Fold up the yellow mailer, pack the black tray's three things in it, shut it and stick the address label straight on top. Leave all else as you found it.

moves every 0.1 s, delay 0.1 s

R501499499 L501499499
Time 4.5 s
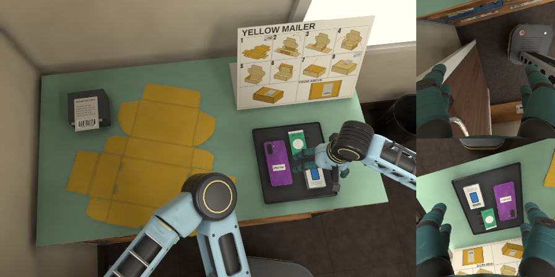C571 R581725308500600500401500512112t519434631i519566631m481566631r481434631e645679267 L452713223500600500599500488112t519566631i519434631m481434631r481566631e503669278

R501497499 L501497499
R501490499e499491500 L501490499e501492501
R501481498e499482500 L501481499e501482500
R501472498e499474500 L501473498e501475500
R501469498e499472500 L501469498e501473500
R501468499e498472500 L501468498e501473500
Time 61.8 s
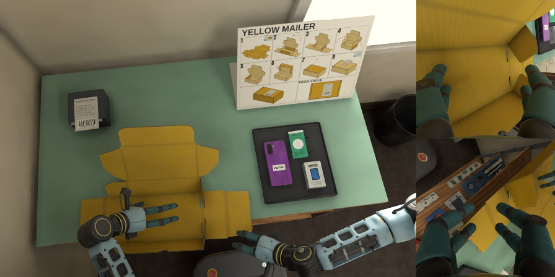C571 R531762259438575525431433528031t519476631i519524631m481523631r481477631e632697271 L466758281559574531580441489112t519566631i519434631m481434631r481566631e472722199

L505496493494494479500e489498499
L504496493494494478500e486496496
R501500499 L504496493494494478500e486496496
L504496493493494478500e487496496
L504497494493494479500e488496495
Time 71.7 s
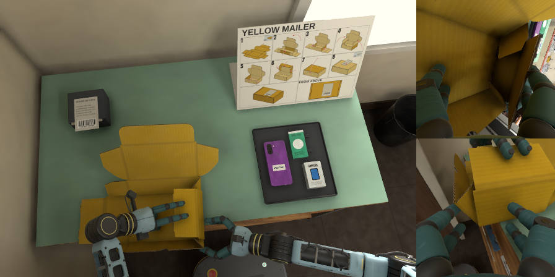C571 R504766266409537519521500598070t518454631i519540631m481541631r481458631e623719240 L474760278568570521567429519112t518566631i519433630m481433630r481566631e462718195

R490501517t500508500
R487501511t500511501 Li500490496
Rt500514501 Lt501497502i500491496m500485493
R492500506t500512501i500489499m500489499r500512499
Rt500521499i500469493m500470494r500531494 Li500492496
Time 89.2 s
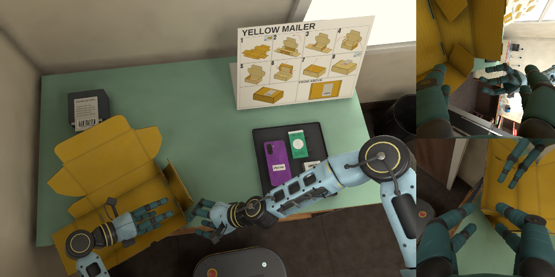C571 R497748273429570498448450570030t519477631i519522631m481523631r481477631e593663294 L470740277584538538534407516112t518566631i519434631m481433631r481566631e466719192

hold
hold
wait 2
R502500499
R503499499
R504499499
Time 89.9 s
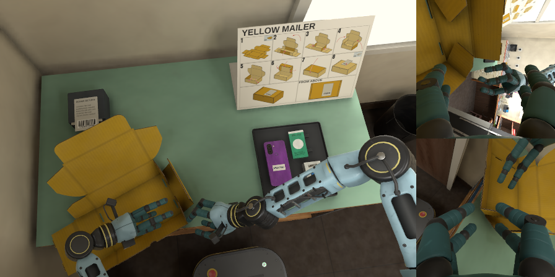C571 R497748273429570498448450570030t519477631i519522631m481523631r481477631e594663294 L470740277584537539534407516112t518566631i519434631m481433631r481566631e466719191

hold
hold
hold
R494500492502501502500 L499497506
R486501484504503503500 L497494512
R475503473507506505500e482533491 L496492518
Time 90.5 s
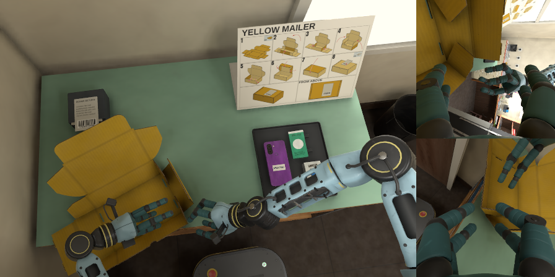C571 R497748273429570498449450570030t519477631i519522631m481523631r481477631e594664294 L470740278584537539534407516112t518566631i519434631m481433631r481566631e465719192

R466506467508509506500e472541485 L495491520
R462510466508509506500 L495491519
R462513470507507505500 L496492517
R468517482505505504500 L498495511
R475520494 L500497505
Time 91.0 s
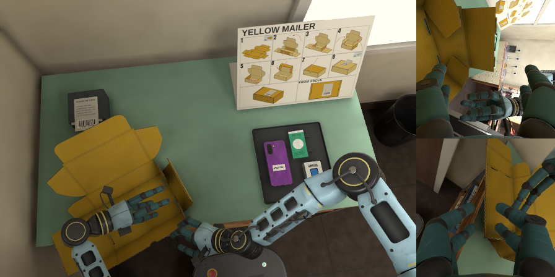C571 R482752261425564513460439568030t519477631i519523631m481523631r481477631e581682286 L468737286584537539534407516112t518566631i519434631m481433631r481566631e461719200

R482521505
R488521511
R491521514501500500500
R493520514
R493519513e498514490
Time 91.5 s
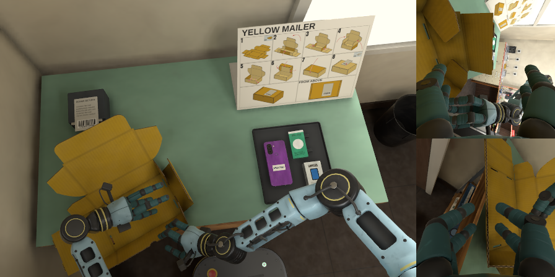C571 R475760263424563515462437568030t519477631i519523631m481523631r481477631e578687282 L468736287584537539534407516112t518566631i519434631m481433631r481566631e461719200

R495517511
R497511508
hold
hold
R501500499
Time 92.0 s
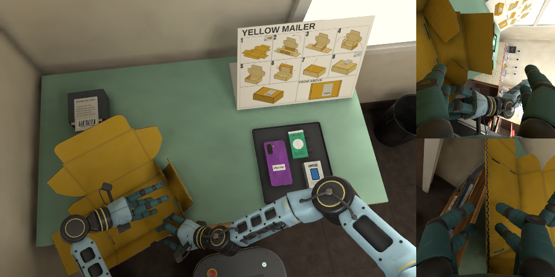C571 R473766267424563515462437568030t519477631i519523631m481523631r481477631e577692279 L468736287584537539534407516112t518566631i519434631m481433631r481566631e461719200

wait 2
Rt500505500i500495500m500494500r500505500
hold
Rt500505500i500495500r500505500
Rt500505500i500495500m500494500r500505500
Rt500505500i500495500m500494500r500505500
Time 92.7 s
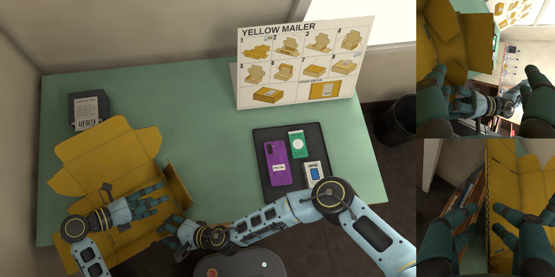C571 R473766267424563515462437568018t519483631i519517631m481517631r481482631e577692279 L468736287584537539534407516112t518566631i519434631m481433631r481566631e461719200

Rt500505500i500495500m500494500r500505500
Rt500505500i500495500m500494500r500505500
Rt500505500i500495500m500494500r500505500
Rt500505500i500495500m500494500r500505500
Rt500505500i500494500m500499500r500505500
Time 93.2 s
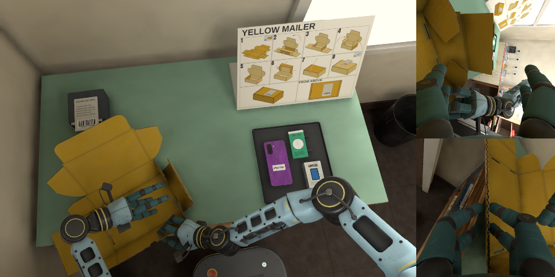C571 R473766267424563515462437568005t519490631i519511631m481510632r481489631e577692279 L468736287584537539534407516112t518566631i519434631m481433631r481566631e461719200

Rt500505500i500494500r500505500
Rt500501499i500498499m500497498r500501499
Rt500510494i500483491m500480490r500516492
Rt500520487i500469478m500466478r500529480
Rt500527482i500462469m500460469r500537470
Rt500525483m500462470
hold
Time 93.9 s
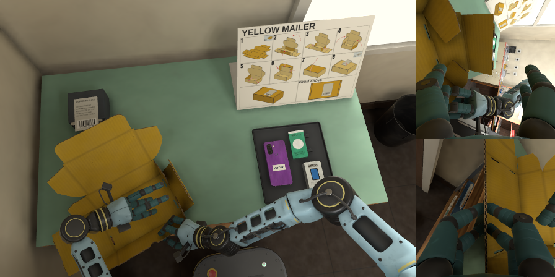C571 R473766267424563516462437568000t519494630i519506630m481506631r481494630e577692279 L467736287584537539534407516112t518566631i519434631m481433631r481566631e461719200

Rr500536472
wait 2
R503499498499501500500
R506499497499502500500
R510499496499503500500
R514499496499504500500
R518499494499506500500
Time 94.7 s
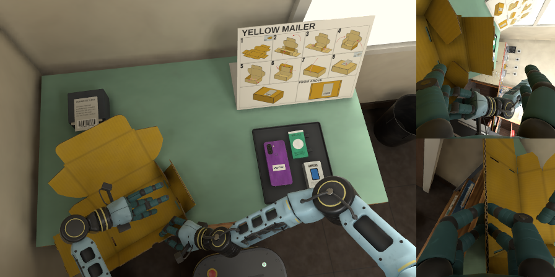C571 R474766267424563517463438569000t519494629i519506630m481506631r481494630e579692279 L467736287584537539534407516112t518566631i519434631m481433631r481566631e461719200

R522499493499508499500
R526499491498509499500
R530499490498511499500e519508500
R533499489498512499500e521508499
R534499489498512499500e521509498 L503499499
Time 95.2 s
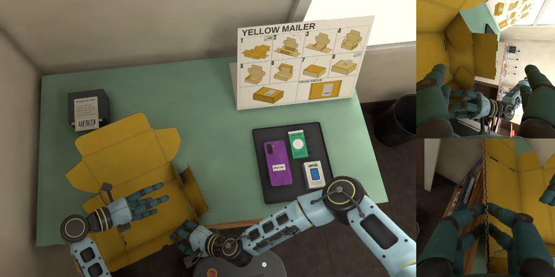C571 R484766264428565524471440574000t519494629i519506630m481506631r481494630e587696279 L468736287584537539534407516112t518566631i519434631m481433631r481566631e461719200

R534499489498512499500e522510497 L512500496499500501500
R533499490498512500500e521510496 L524502492499500503500
R530499491498511500500 L539507487498500505500
R526499492498510500500 L550513483498500506500
R521499493498508500500 L550523483497501506500
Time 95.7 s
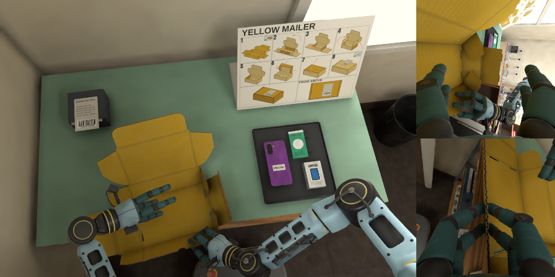C571 R497766260432566532482442580000t519494629i519506630m481506631r481494630e594699278 L474737285583540539536408517112t518566631i519434631m481433631r481566631e465719197

R517500494499507500500t500524485 L543532486497501506500
R513500496499505500500 L528539491498501505500
R510500498499504499500 L515541495
L506535498
L502527498
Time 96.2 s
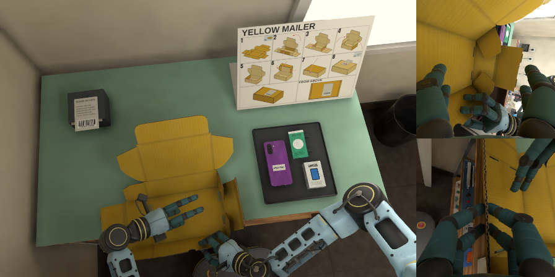C571 R504766258436567537490444582000t519494629i519506630m481506631r481494630e599701276 L489752280580547536543412519112t518566631i519434631m481433631r481566631e473720189

L501520499499500501500
L501517499
L501512499i500499499
L503510500i500495498
Li500491496m500491497
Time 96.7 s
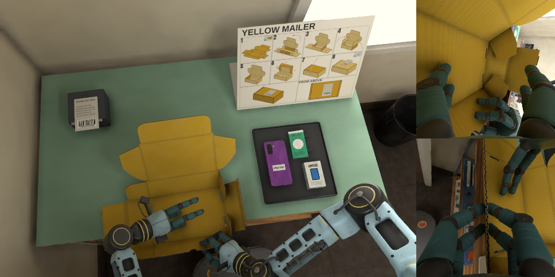C571 R504766258437567538490444582000t519494629i519506630m481506631r481494630e599701276 L488759280579550536545413520108t518566631i519442634m481442633r481566631e473720190

Li500488496m500488496
Li500486495m500486495
Li500484494m500484494
R501499500498500500500 Li500482493m500483494
R500498501494500499500 L505507501i500481493m500481493
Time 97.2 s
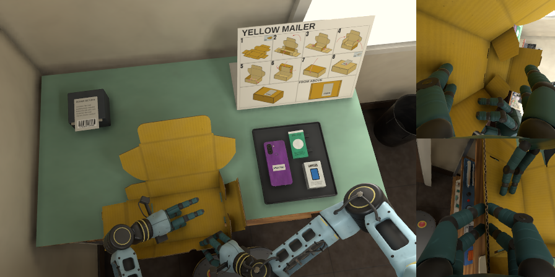C571 R504766258436568537490445583000t519494629i519506630m481506631r481494630e599701276 L489759280579551535546414521107t518566631i519442634m481442634r481566631e473720190

R500497504489500497500e501489511 Li500480492m500480492
R500496506483500495500e502483515 Li500479491m500479491
R500495508479500494500e502478518 Li500478490m500478490
R499495509477500493500e502476518 L504508501501500497500i500477489m500477490
R499496510476500493500e499474518 Li500476489m500476489
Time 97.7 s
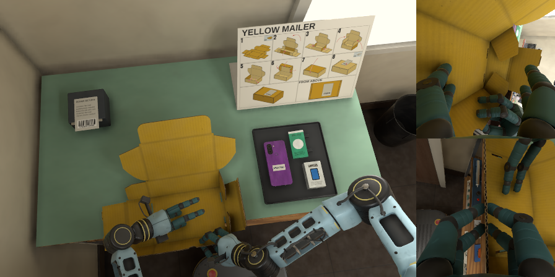C571 R504765260441578521487465593000t519494629i519506630m481507631r481494630e600695282 L489759280579551535546414520109t518566631i519441633m481441633r481566631e473720190

R499496510476500493500e496472518 L503509500i500475488m500475488
R499497511477500493500 Li500474487m500474487
R499498511478500492500m500461468r500535471 Li500473487m500473487
R499498511480501493500 Li500472486m500472486
R499498509484501494500 Li500472485m500471485
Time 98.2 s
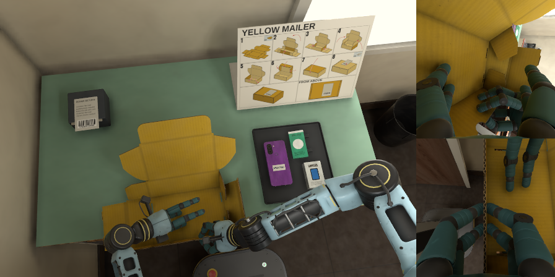C571 R504764263448585494484497599000t519494630i519506630m481507631r481494630e598685288 L489758280579550535546414520111t518566631i519439634m481439634r481566631e473720190

R499498507489501495500 Li500471483m500471483
L502511500m500470482
Li500470482m500470481
Li500470482m500469481
Li500470482m500469480
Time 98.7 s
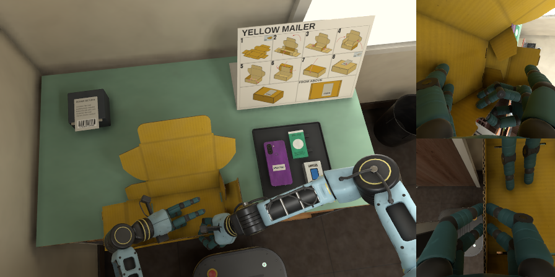C571 R503764264450585486485507599000t519494630i519506630m481507631r481494630e596682289 L489758280579550535546414520112t518566631i519437632m481438633r481566631e473720190

Li500470481m500469480
R500499502501500498500t500519490i500471480m500469478r500529480 Li500470481m500468480
R501498500504500498500t500507497i500489494m500488494r500511494 Li500469481
R501498498509500499500t500499500i500501500m500501500r500499500 Lm500468481
R502496494515500500500t500497500i500503500m500503500r500497500 Lm500468480
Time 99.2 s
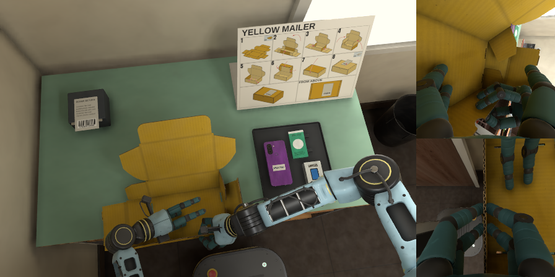C571 R503764264450586488485505599000t518493630i519507630m481507631r481493631e596682289 L490758280579550536546413520112t518566631i519436631m481437631r481566631e473720190

R502495491520500502500t500495500i500504500m500505500r500496500e501511495 Li500469481m500468480
R501492487523500504500t500482500i500518500m500519499r500482499 Li500469481m500468480
R501490484524500505500t500470500i500529500m500529499r500472499 L499512499500500497500m500467480
R502485480524500506500t500471501i500530501m500530500r500470500 L497512498501500494500
R505481477523499507500i500521500m500520500 L495512498503499491500m500467479
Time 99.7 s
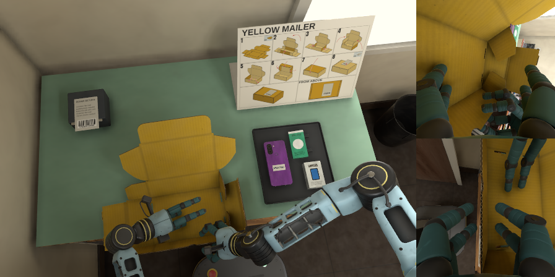C571 R505760259446582516485472595051t519464631i519532631m481533631r481468631e597689286 L490757280579549536545413519112t518566631i519435631m481436632r481566631e473720190

R511478476519499509500e502513492 L494512497504499489500
R519479477513500510500e511509495 L494511497504499489500
R529485485501502509500 L496512498503499491500m500466477
R538492494489504508500
R543497502481505507500 Lm500465476
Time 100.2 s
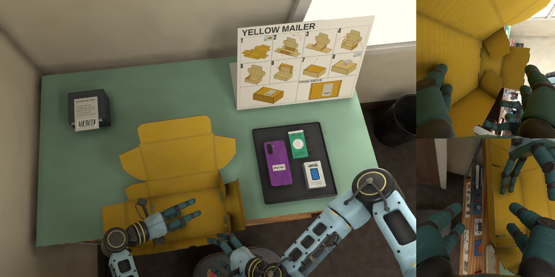C571 R514752251436572527491458590069t518457631i519542631m481543631r481458631e605692284 L488757279584539538536408515112t518566631i519436632m481436632r481566631e473720191

R546499506478506507500e576489490 L501512500
R547500507477506507500 Lm500465475
R547501507477505507500e580481475
R548501508478503509500e579476466 Lm500465475
R548503513480501512500e573471462 Lm500464474
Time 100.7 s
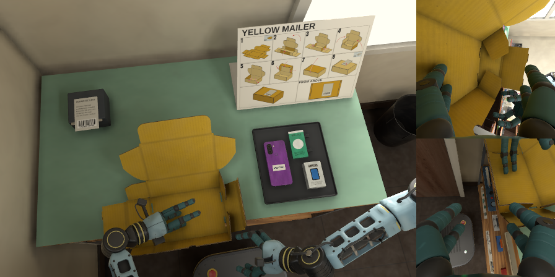C571 R532752252431571511500485599069t518457631i519543631m481543631r481458631e630687280 L488757279584539538535408515112t518566631i519435631m481436632r481566631e473720191

R543508528485498515500
R535513544492495516500
R524518558497493516500 Lm500464474
R514520566499492514500 L500513500500499498500i500470480m500465474
R503520569500491513500 Lm500465474
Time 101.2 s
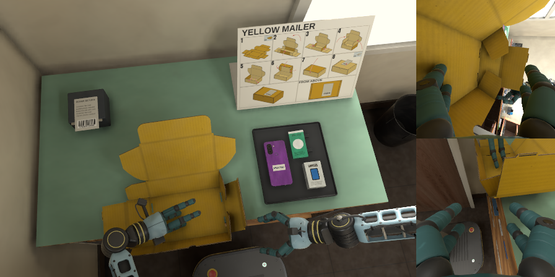C571 R547756266417556497497500600070t518457631i519543631m481543631r481457631e652678267 L488757279584539538536408515112t518566631i519434631m481435632r481566631e473720191

R494518570500490511500 Lm500466475
R485516569499489510500 Lm500466475
R480514568499489509500 Li500470481m500467476
R475513565499490507500 Lm500468477
R473511559499491505500 Li500471482
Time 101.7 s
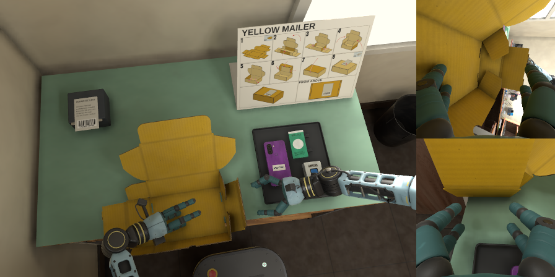C571 R543763296411541481479500598070t518457631i519543631m481543631r481457631e635686278 L488757279583539539536408515112t518566631i519434631m481435631r481566631e473720191

R475508546499492503500
R480505533499494502500
R487503519
hold
R497502504 Li500470480
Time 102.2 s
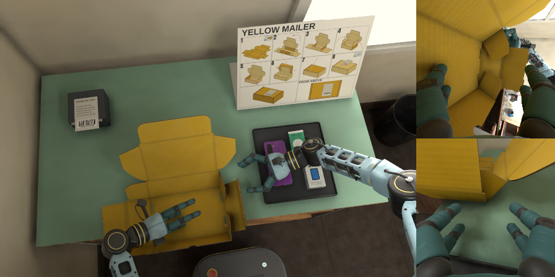C571 R536765309411537473471500596070t518457631i519543631m481543631r481457631e619691282 L488757279583539540536408516112t518566631i519435632m481435630r481566631e474720190

Lm500468480
hold
Li500469480
hold
hold
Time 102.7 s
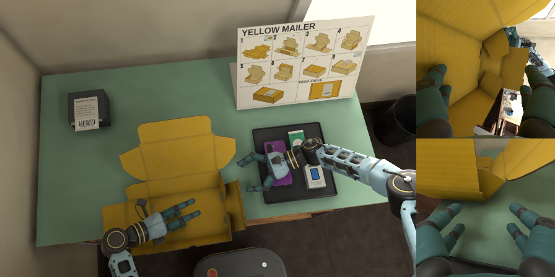C571 R535765309411537473471500596070t518457631i519543631m481543631r481457631e618691282 L488757279583539539536408516112t518566631i519435631m481435631r481566631e473720191

R498502503
R497503503 Lm500469479
hold
R497502502 Lm500469480
hold
hold
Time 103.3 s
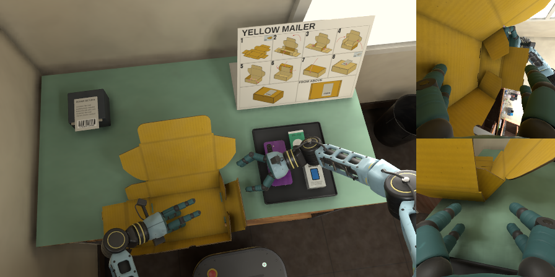C571 R535765310411537473471500596070t518457631i519543631m481543631r481457631e617692282 L488757279583539539536408516112t518566631i519434631m481435631r481566631e473720191

R491502501500496500500
R481502500500493500500
R470503498500490500500
R462504497500490499500
R461504496500492499500
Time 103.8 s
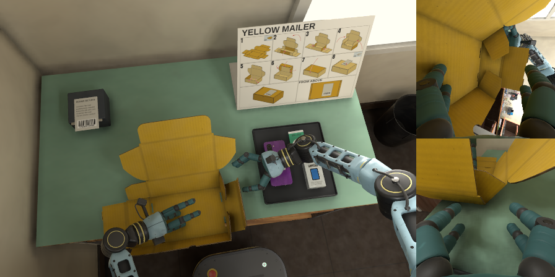C571 R529766309413537466464500593070t518457631i519543631m481543631r481457631e606694283 L488757279584540538536408516112t518566631i519434631m481435632r481566631e473720191

R464504494
R474503489
R484502483 Lm500468478
R493501479 Lm500468478
R499500476 Li500469479
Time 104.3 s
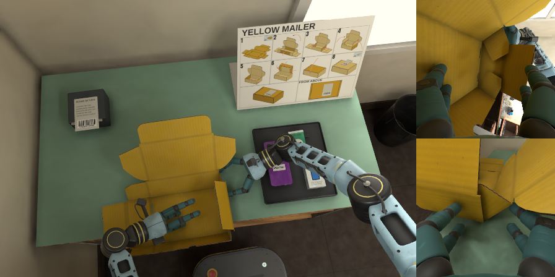C571 R518767304416537462459500591070t518457631i519543631m481543631r481457631e600695282 L488757279584539538536408516112t518566631i519435631m481435632r481566631e473720191

R501500475
R502499478 Lm500468478
R501500485 Lm500468478
Rt500501500i500497501
Ri500496501 Li500469480
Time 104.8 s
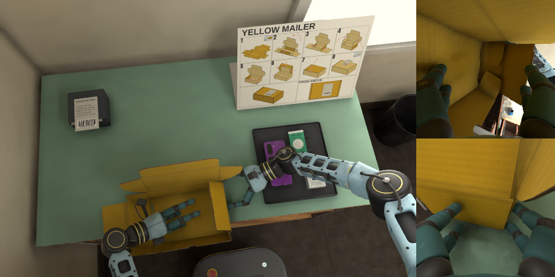C571 R519766296415538462459500591073t518457631i519546631m481543631r481457631e608693283 L488757279583540538536408516112t518566631i519435631m481435631r481566631e473720191

Ri500495501 Lm500467478
hold
Ri500494500 Li500470481
R498501504t500512500i500499500m500501500r500512500
R497502510i500501500 L501512500i500470480
